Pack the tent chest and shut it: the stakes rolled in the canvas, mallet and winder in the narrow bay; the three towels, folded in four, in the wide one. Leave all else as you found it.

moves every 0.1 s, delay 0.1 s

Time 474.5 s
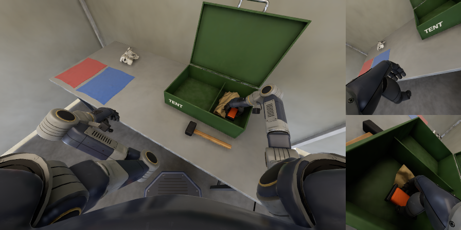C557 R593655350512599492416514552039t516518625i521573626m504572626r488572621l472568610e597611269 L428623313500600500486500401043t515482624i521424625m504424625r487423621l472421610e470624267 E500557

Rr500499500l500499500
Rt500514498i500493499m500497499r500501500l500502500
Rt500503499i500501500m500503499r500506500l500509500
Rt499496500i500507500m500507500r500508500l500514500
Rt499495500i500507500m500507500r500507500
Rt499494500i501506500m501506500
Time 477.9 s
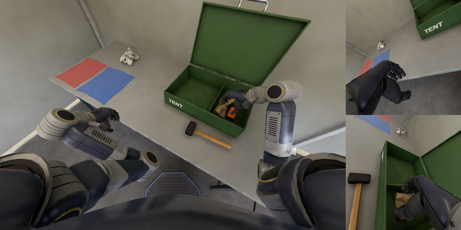C557 R566618334500600499458501591054t515512624i521581626m504581626r488582621l472583610e591619259 L428623313500600500486500401043t515482624i521424625m504424625r487423621l472421610e471624268 E500557

R477501484501514500500
R477502484501514500500
R477503484501515500500i500499500
R477504485500515500500
R479504486500514500500
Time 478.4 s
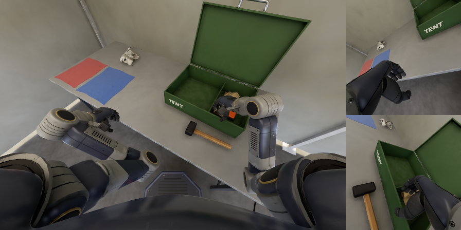C557 R553620325500600501488499599054t515512625i521581626m504581626r488582621l472583610e578627254 L428623313500600500486500401043t515482624i521424625m504424625r487423621l472421610e471624268 E500557

R480505487501514500500
R481506488501514500500t500501500m500499500r500499500
R483506490500514500500
R486507493500513500500
R488509495500513500500
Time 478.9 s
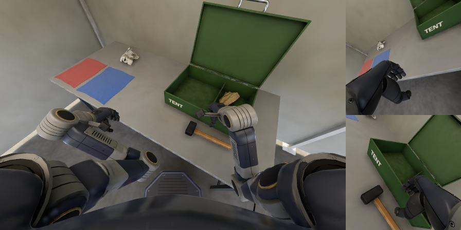C557 R544623320500600501512499599053t515513625i521580626m504580626r488581621l472583610e570630251 L428623313500600500486500401043t515482624i521424625m504424625r487423621l472421610e471624268 E500557

R489513496500513500500t500501500l500499500
R489519497500513500500
R490524497500513500500i500499500
R491526498500513500500
R492524498500511500500e468500472
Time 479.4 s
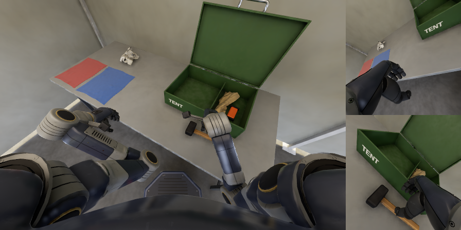C557 R538633319500600501536499593052t515513625i521580626m504580626r488581621l472582610e559632243 L428623313500600500486500401043t515482624i521424625m504424625r487423621l472421610e471624268 E500557

R494520499500508499500
R497513499501505500500
R499506499501502500500
hold
hold
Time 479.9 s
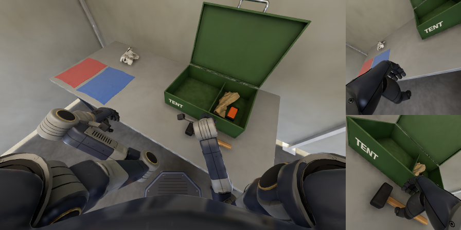C557 R536640318501600502546498589051t515514625i521580626m504580626r488581621l472582610e547632232 L428623313500600500486500401043t515482624i521424625m504424625r487423621l472421610e471624268 E500557

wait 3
R501499499
hold
hold
R501500500
hold
R500501499t500501500i500499500m500499500r500499500l500499500
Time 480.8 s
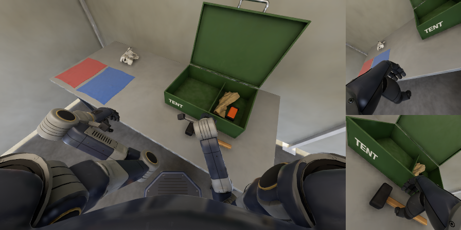C557 R537640319501600502546498589051t515514625i521580626m504580626r488581621l472582610e547632232 L428623313500600500486500401043t515482624i521424625m504424625r487423621l472421610e471624268 E500557

R499505499
R498511499
R498516499t500501500
R498518499i500499500m500499500r500499500
R498518500
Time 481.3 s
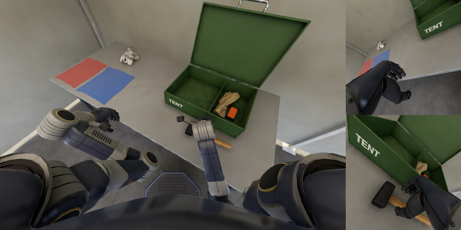C557 R536647319501600502546498589049t515515625i521579626m504579626r488580621l472581610e540630225 L428623313500600500486500401043t515482624i521424625m504424625r487423621l472421610e471624268 E500557

R499517500r500498500l500499500
R499514500t500501500m500499500
R499512499i500499500l500498500
R500510499t500505499i500496499m500498499
R500509499t500502500i500498500m500498500r500499500
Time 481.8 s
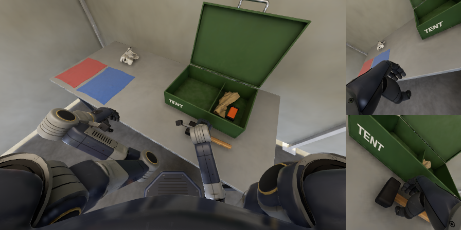C557 R535655319501600502546498589046t515516624i521577626m504578625r488578621l472580610e537628221 L428623313500600500486500401043t515482624i521424625m504424625r487423621l472421610e471624268 E500557

R500507499t500505500i500497500m500498500
R500505499t500499500i500501500
R500503499
hold
Rm500501500
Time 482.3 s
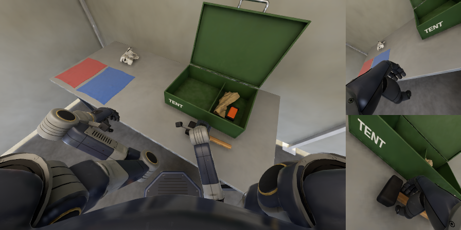C557 R535657319501600502546498589044t515517624i521576625m504576625r488577621l472579610e536628220 L428623313500600500486500401043t515482624i521424625m504424625r487423621l472421610e471624268 E500557

hold
Rt500504500i500496500m500495500r500496500l500497500
Rt500505500i500495500
Rm500495500r500495500l500496500
Rt500504500i500496500m500494500r500495500l500496500
Rt500503500i500496500m500495500
Rt500503500i500496500m500494500r500496500l500496500
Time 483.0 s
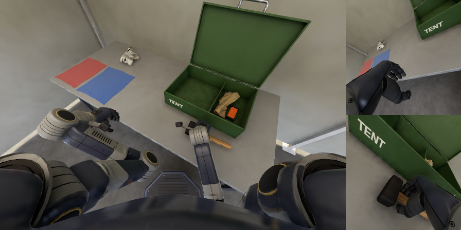C557 R535657319501600502546498589032t515522624i521570625m504569626r488571621l472574610e536628220 L428623313500600500486500401043t515482624i521424625m504424625r487423621l472421610e471624268 E500557

Rt500503500i500496500m500499499r500496500l500495500
Rt500504500i500495500m500500499r500496500
Ri500498500r500496500l500494500
Rt499504500i500501500r500501500l500494500
Rt499504500r500501500l500494500
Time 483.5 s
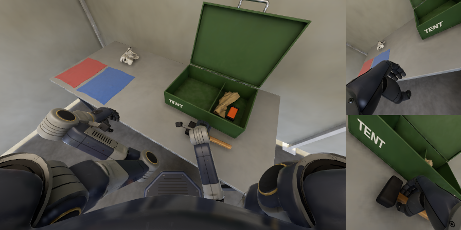C557 R535657319501600502546498589025t516527624i521567626m504568625r488566622l472567610e536628220 L428623313500600500486500401043t515482624i521424625m504424625r487423621l472421610e471624268 E500557

Rt500504500l501493500
Rt500504500l501494500
Rt500504500l500494500
Rt500504500l500494499
Rt500499500i500499500l500498500
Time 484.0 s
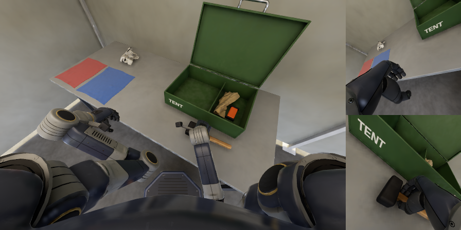C557 R535657319501600502546498589021t515532624i521568626m504568625r488568622l472557610e536628220 L428623313500600500486500401043t515482624i521424625m504424625r487423621l472421610e471624268 E500557

Rt501512496i500492498m500497499r500498500l500508500
Rt503525490i500485496m501493498r500497499
Rt504534484i500481494m501490497r500495499
Rt504532484
Rt504532484i499481494m500491497r500495499l500500499
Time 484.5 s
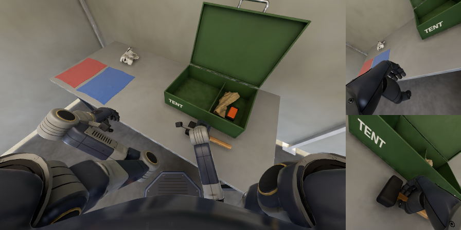C557 R535657319501600502546498589016t515535624i521566625m504567625r488567622l472564610e536628220 L428623313500600500486500401043t515482624i521424625m504424625r487423621l472421610e471624268 E500557

Rl500499500
Rm500490497
Ri499481493
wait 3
R501498499
R501496499
R500494500
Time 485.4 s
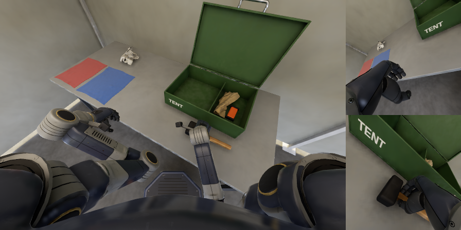C557 R535657319501600502546498589016t516535623i520566625m504566625r487566622l472563610e536628220 L428623313500600500486500401043t515482624i521424625m504424625r487423621l472421610e471624268 E500557

R500492499t503531485i500480493r501495498
R500491499
R500489499
R501487498
R500485498t501531485m500491496r500496499e503503507
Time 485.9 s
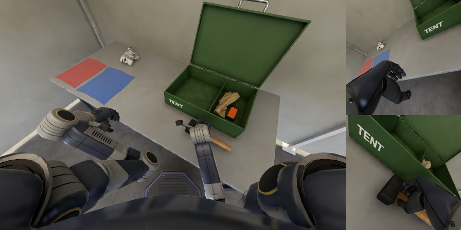C557 R535652319501600502546498589016t517536623i521567625m504566625r488565621l472563610e538629222 L428623313500600500486500401043t515482624i521424625m504424625r487423621l472421610e471624268 E500557

R500485498
R500485498
R500487498
R500490498500499500500
hold
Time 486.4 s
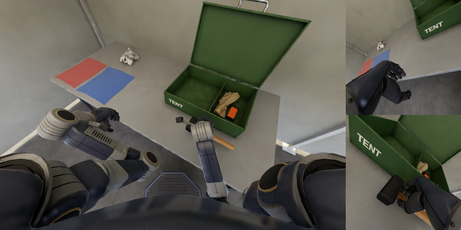C557 R535645318501600502545498589015t517536623i521567625m504566625r488565621l472563610e541630226 L428623313500600500486500401043t515482624i521424625m504424625r487423621l472421610e471624268 E500557

R501497499t500531485
hold
hold
R499492498
R499484497500499499500
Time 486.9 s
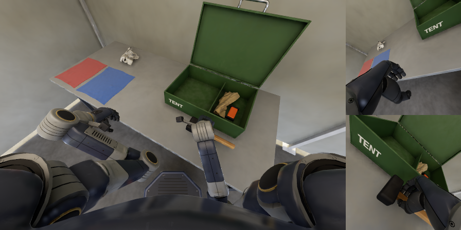C557 R535644318501600502545498589016t516536623i521567625m504566625r488565621l472563610e542631228 L428623313500600500486500401043t515482624i521424625m504424625r487423621l472421610e471624268 E500557

R500480496499498499500
R501478495499497499500t500530486e547505540
R502476496499496498500e549500547
R501474497499495499500e541495548
R502476497499494499500e529493541
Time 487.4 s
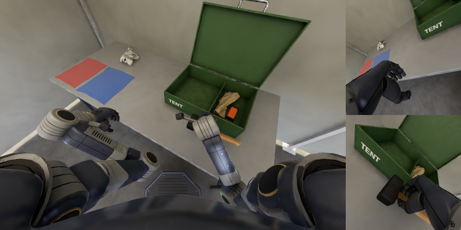C557 R535632317503600501540498592016t516535624i521566625m504566625r488565621l472563610e562632248 L428623313500600500486500401043t515482624i521424625m504424625r487423621l472421610e471624267 E500557

R503478498499493498500e520492533
R507478501499490497500e516492526
R512479504499487497500e516492520
R515482506499486498500e516494514
R517484507500485498500t499530485e516494508
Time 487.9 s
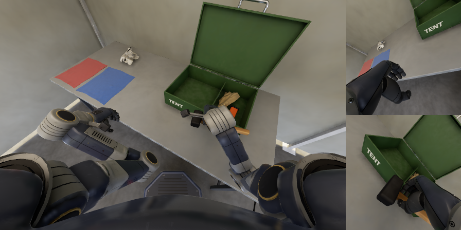C557 R539622318507600500523498597016t516535624i521566625m504566625r488565621l472563610e570629259 L428623313500600500486500401043t515482624i521424625m504424625r487423621l472421610e471624267 E500557

R517488508500485498500e518494503
R516492508500486498500e517495498
R516495508500486499500e514496496
R516495509500486499500
R517496510500487499500
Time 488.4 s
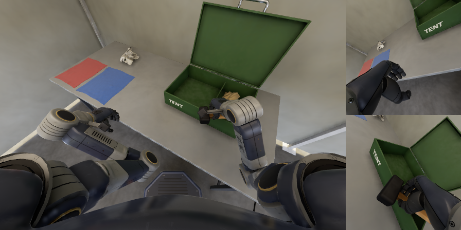C557 R549617324509600502492499600016t515535623i521566625m503566625r488565621l472563610e580625260 L428623313500600500486500401043t515482624i521424625m504424625r487423621l472421610e471624268 E500557

R518497511499487499500
R518497512499487499500
R518497512500486499500
R518497512500486499500
R518497512500487499500
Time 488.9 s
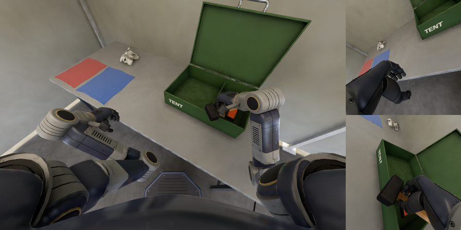C557 R558616330510599503469500595016t515535623i521566625m503566625r488566621l472563610e585623259 L428623313500600500486500401043t515482624i521424625m504424625r487423621l472421610e471624268 E500557

R517497511500487499500
R516498510500487499500
R516498510500487499500
R515499509500486499500
R515501509500485498500
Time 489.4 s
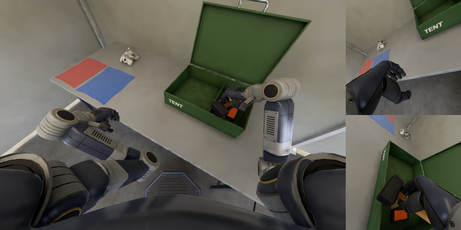C557 R568615337511599505444502583016t515535623i521566625m503566625r488566621l472563610e593617262 L428623313500600500486500401043t515482624i521424625m504424625r487423621l472421610e471624268 E500557

R515503509501484498500
R516506509501484499500t499530486m501490496r501494498e511490502
R515509508500484499500
R512511507500486499500
R509512506500488499500
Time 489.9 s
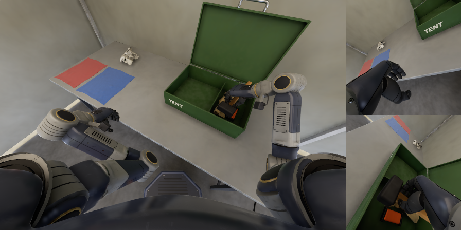C557 R576620342511599509422503563016t515535624i521566625m504566625r488566621l472563610e597613263 L428623313500600500486500401043t515482624i521424625m504424625r487423621l472421610e470624267 E500557

R506513503500491499500
R502514500501495499500
R500518498501497500500
R499522497500498500500
R499523498
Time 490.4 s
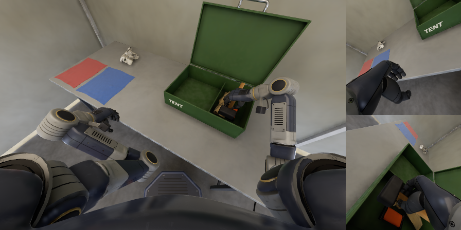C557 R578630343510599510416503554016t515535624i521566625m504566625r488566621l472563610e595616261 L428623313500600500486500401043t515482624i521424625m504424625r487423621l472421610e471624267 E500557

R499523498500499499500
R499522498
R499519498
R499515499
R499513498
